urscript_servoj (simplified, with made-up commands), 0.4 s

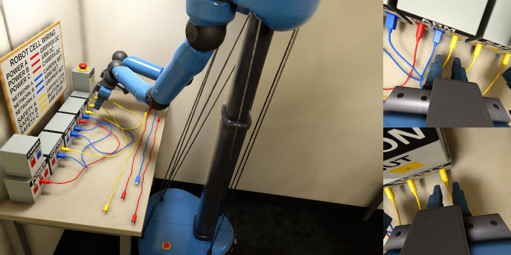R joints 10 1 98 1 -76 -2, 530 -289 917, 40 -5 -91, -14 -99 0, 22. L joints -47 24 69 -19 -78 55, 515 -139 925, 41 4 -91, 12 -99 1, 22. Torso joints 802. Base. Camera 123 1029 1711, -5 -81 -58, -99 -4 15
right: servoj([0.1672, 0.0242, 1.7155, 0.0135, -1.3220, -0.0322])
right: rq_move(195)
left: servoj([-0.8134, 0.4198, 1.2022, -0.3372, -1.3683, 0.9642])
left: rq_move(195)
set_torso([0.802])
set_base([0.000, 0.000, 0.0000])

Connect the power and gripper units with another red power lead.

right: servoj([0.1217, -0.0963, 1.8940, -0.1214, -1.3974, 0.3001])
left: servoj([-0.8159, 0.2058, 1.5344, -0.3947, -1.5863, 1.1937])
set_base([0.000, 0.000, 0.0001])
